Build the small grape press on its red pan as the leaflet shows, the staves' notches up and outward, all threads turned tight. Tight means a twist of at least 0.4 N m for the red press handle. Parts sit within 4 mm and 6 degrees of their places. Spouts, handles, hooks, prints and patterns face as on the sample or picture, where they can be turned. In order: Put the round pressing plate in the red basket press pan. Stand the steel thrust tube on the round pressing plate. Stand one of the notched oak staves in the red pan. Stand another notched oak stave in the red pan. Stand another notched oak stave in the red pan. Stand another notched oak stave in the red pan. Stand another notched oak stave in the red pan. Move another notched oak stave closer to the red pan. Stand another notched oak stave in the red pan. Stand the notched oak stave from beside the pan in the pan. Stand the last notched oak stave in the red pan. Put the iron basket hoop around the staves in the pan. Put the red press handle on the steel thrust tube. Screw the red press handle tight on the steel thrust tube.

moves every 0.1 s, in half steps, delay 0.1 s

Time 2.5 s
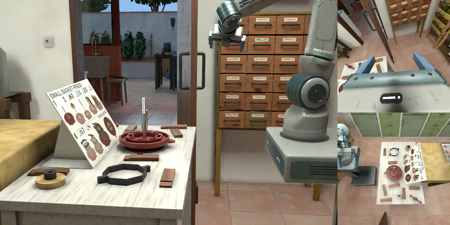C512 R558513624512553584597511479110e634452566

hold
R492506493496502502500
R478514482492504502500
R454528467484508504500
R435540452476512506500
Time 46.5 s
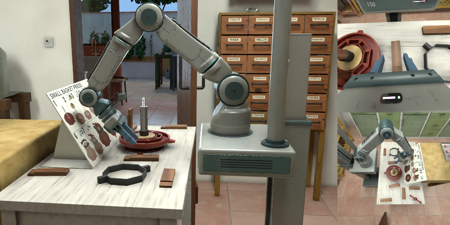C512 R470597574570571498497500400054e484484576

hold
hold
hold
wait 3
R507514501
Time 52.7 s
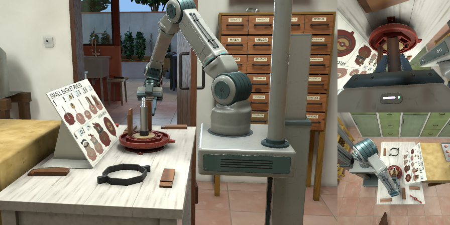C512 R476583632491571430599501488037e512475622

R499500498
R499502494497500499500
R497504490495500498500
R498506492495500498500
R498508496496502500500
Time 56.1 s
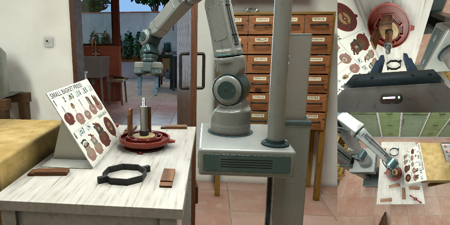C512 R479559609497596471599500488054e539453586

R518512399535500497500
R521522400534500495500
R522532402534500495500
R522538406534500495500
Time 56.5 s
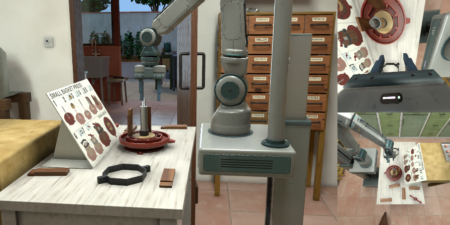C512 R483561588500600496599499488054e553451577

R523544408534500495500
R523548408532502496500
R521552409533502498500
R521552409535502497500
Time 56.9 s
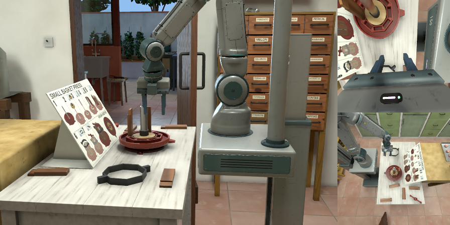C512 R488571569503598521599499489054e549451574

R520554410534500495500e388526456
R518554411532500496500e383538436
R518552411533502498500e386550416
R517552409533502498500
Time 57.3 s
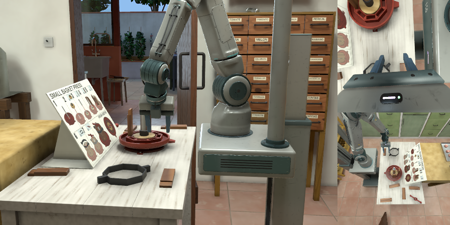C512 R493582551506589545599499489054e527456565

R517554409534500495500
R517552409534500495500
R515548415532500496500
R514544420529500498500
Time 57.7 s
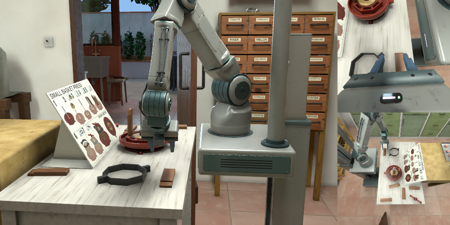C512 R496592532508575566599499489054e507471543

R511534440522500499500
R508522459515500499500
R501510481
R499504494
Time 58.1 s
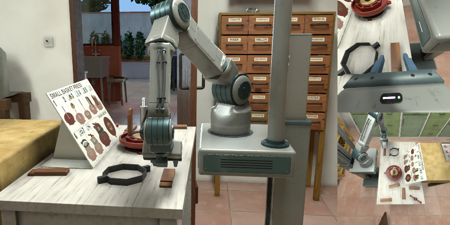C512 R498599521509564576599499489054e501486526

hold
R501500502500500500500
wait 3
R502512508
R507528517
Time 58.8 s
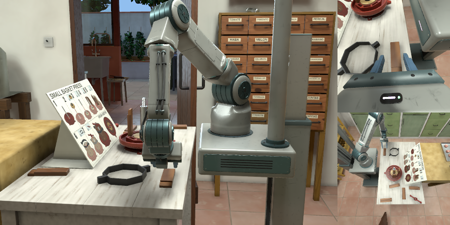C512 R498599521509564576599499489054e501487525

R510540522501502502500
R510542522
R506536515
R502528508
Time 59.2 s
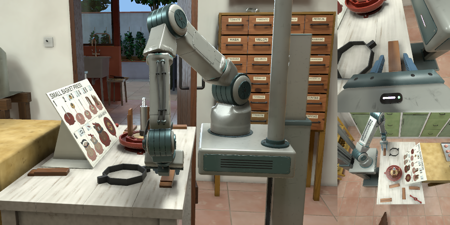C512 R500607525509564576599500488054e499491523

R501516502498500501500
R500506500
hold
hold
R500500500500500500473
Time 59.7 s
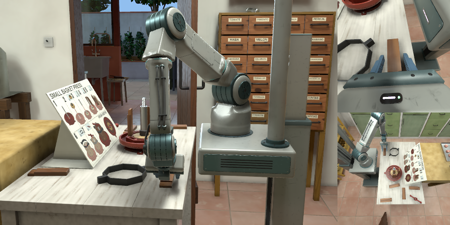C512 R500610525509564576599500488054e498493522

hold
hold
hold
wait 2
R498484501
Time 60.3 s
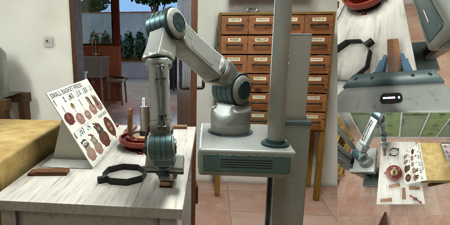C512 R500610525509564576599500488036e498493522

R494464506497498499500
R479442516488492499500
R460430526480488502500
R446422534476484502500
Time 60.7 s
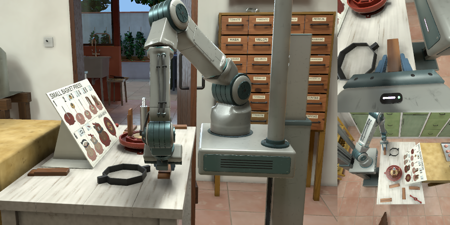C512 R497602527506568573600500492036e500487526

R439422539475482500500
R437424543475482500500
R433430548472482499500
R431436553472482499500
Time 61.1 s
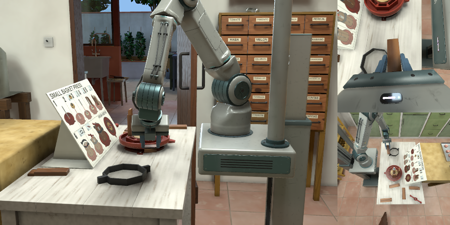C512 R484586535498581559600500504036e509469546

R432442559473482496500
R435448565473482496500
R435452569472484495500
R439458576472484495500
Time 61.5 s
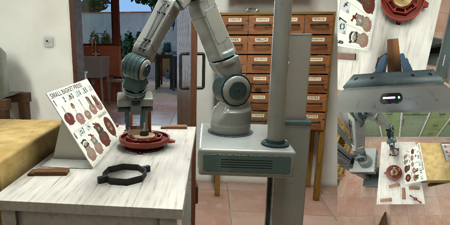C512 R470575547494592540599500516036e520459563

R441464580472482495500
R447470583471482493500
R452474587472484490500
R455480593472484490500
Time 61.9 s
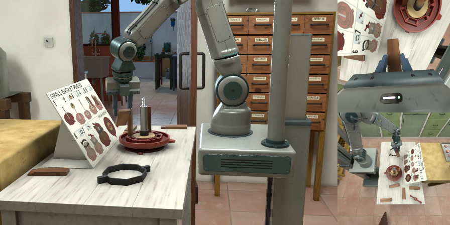C512 R458567564495598519596500527036e527455575

R460484594472484490500
R465488596471484488500
R471494598470482487500
R474500600472482486500
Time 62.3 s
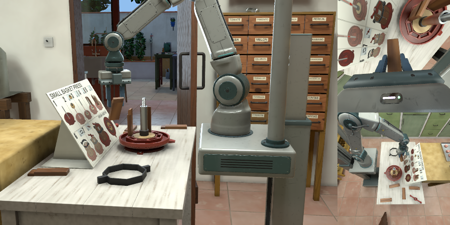C512 R450564583501600497593500538036e525457585

R482504601472484486500e459536584
R491508601471486484500
R499514603471486484500
R508524600473486483500
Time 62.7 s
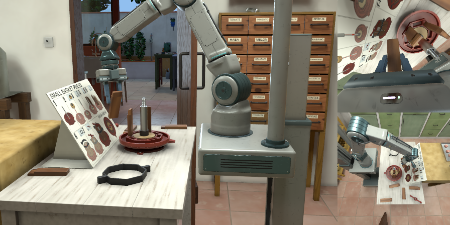C512 R447565604513596477588500548036e516464602

R518532597472486481500
R533542587471486479500
R548550576471486479500
R558556557473486480500
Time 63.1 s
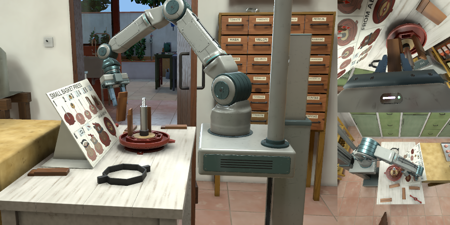C512 R451572623528587459583500556036e509476619

R561556537477488483500
R549544510486492487500
R534528491
R516512487499500498500
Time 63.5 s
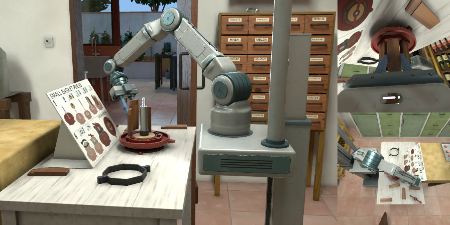C512 R462582629540577450578500562036e507486631

hold
hold
hold
hold
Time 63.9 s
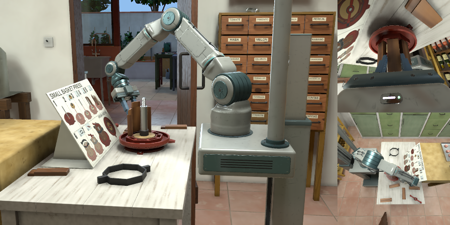C512 R463583628540577450579500562036e507486631

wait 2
R501500497
R502502495497500499500
R503504494495502498500
R503508494
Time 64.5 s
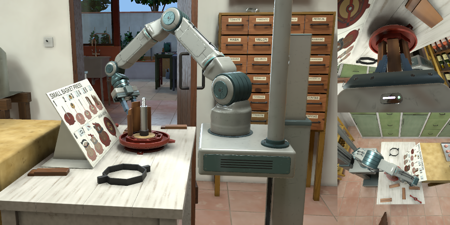C512 R463583627540576449579500562036e507486631

R503510496
R501510497
R500510500
R500510500
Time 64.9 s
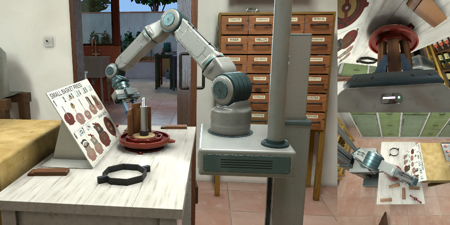C512 R464585626540575447579501561036e507487632

R500512500
R500510500
R500510500
R500510500
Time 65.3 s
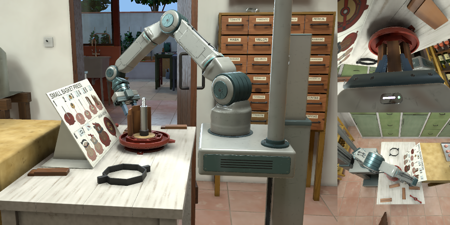C512 R464587627540575447579501561036e506488632

R500508500
hold
hold
R500500500500500500510
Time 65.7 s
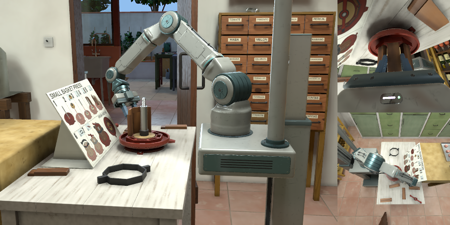C512 R464589627540575447579501561036e505489633

R500500500500500500504
hold
hold
hold
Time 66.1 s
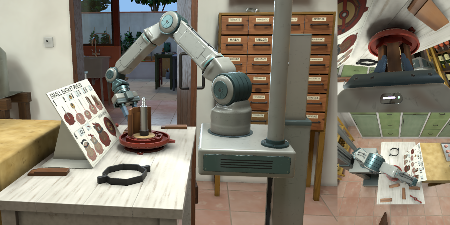C512 R464589627540575447579501561040e505489633

hold
R491488509
R478474519504500503500
R463454515512496509500
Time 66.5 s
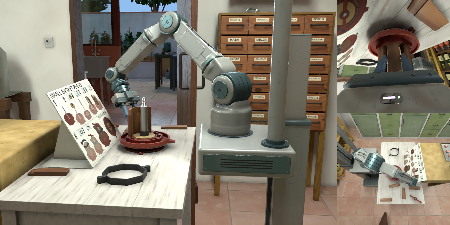C512 R463588627540575447579501561040e505489633

R451438502520492516508
R445430482526490522500
R444434464529488525500
R451438447529488525500
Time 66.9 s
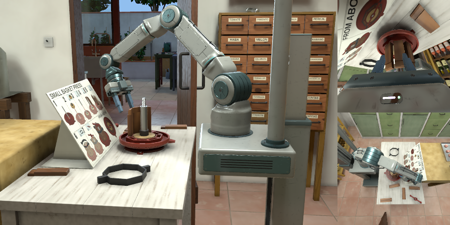C512 R454577628533585459576501565048e506482626

R455444433528488526500
R459450424526488527500
R463458418526486527500
R465464410526486527500
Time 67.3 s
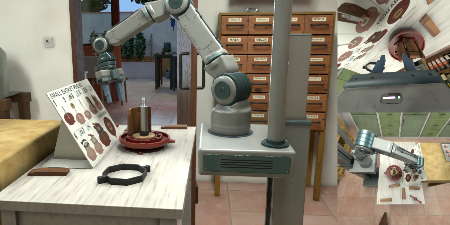C512 R445565615519596480570501571048e511470611

R468470406524486528500
R471476404523486531500
R473482403523486531500
R473490399521484530500
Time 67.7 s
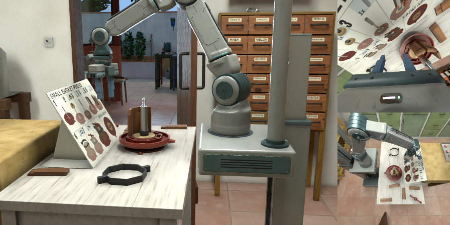C512 R438559596501600499563500578048e517462596

R473496399521484530500
R474504401519484531500
R475512400519484531500
R475522400517484532500
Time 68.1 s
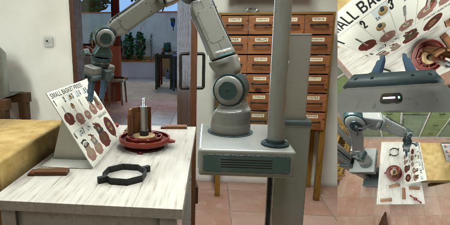C512 R433558576479597513554500584048e521458584

R475530402517484532500
R475542407515482533500
R475550411515482533500
R475562420514482534500
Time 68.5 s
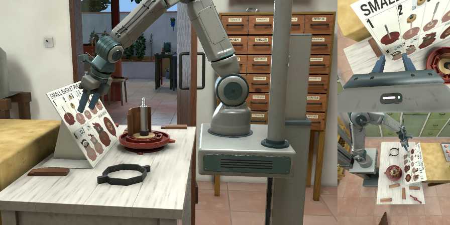C512 R428565556456587521544500590048e517459573

R473570428514482534500
R469578439512480535500
R466584450510480535500
R464584463509482534500
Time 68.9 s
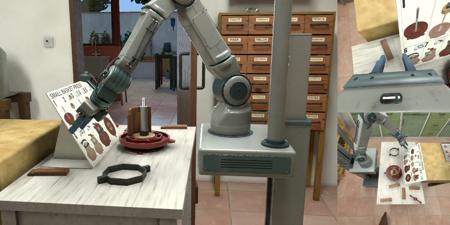C512 R423579541435573522531499595048e506467559

R465580473507482530500
R473562483503486523500
R482540492502490517500
R492518498
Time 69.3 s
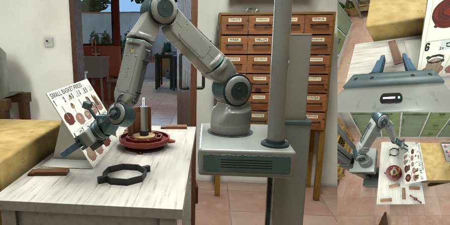C512 R416595535419557517520499598048e491481551

R497506499500498504500
hold
hold
hold
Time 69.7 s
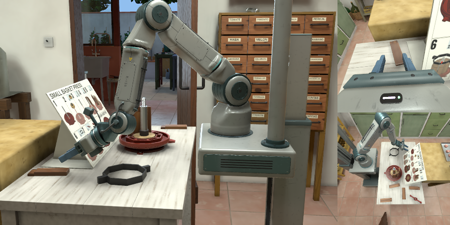C512 R415598534417553515518500598048e488485550

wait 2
R495512507
R490526515500502500500
R484538520
R484542520500502500500
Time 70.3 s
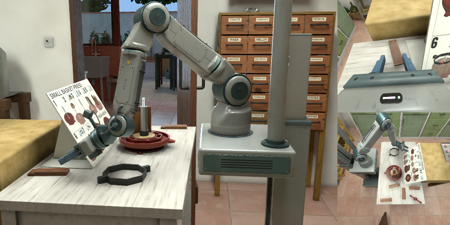C512 R414601536417553516519500598048e486487550

R484542520
R483538516
R485532510
R491524505
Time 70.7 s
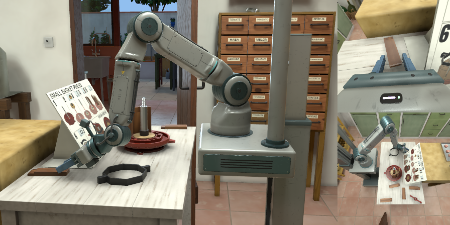C512 R410610540417553517519500598048e481494551

R494514501
R497504499
R499500494
R498498488
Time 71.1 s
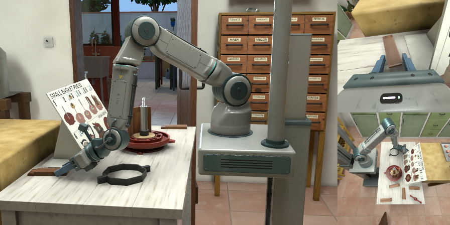C512 R409612540417553517520500598048e479497551

R497500486
R496500488
hold
hold
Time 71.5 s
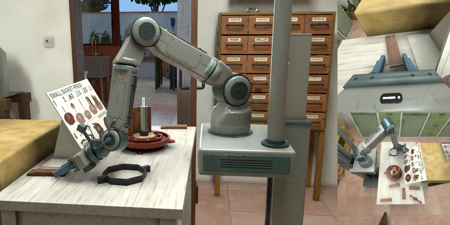C512 R408612538417553517519500598048e479497550

hold
R500500500500500500478
hold
hold
hold
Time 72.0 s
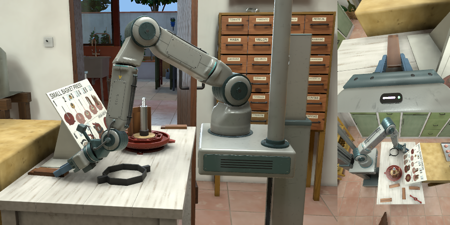C512 R408612538417553517519500598037e479497549

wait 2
R500484491
R501466481500502500500
R516450462498508501500
R532444446498512501500
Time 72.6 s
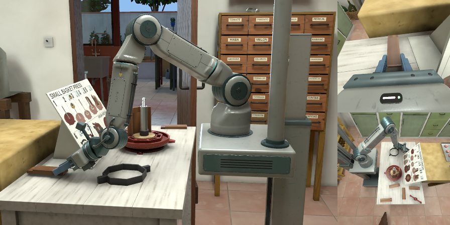C512 R408609536417553517520500598037e480495549

R553454430500516500500
R567468425501518502500
R575482423501518502500
R578494426500516500500
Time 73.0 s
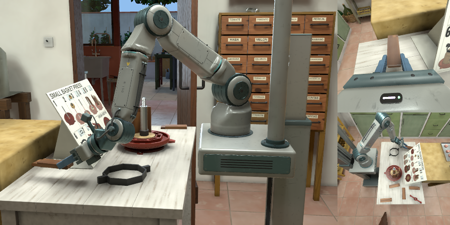C512 R418600523419553525530500595037e489489540

R581504427498516501500
R580514430498518501500
R572530436500518500500
R560546447500514500500
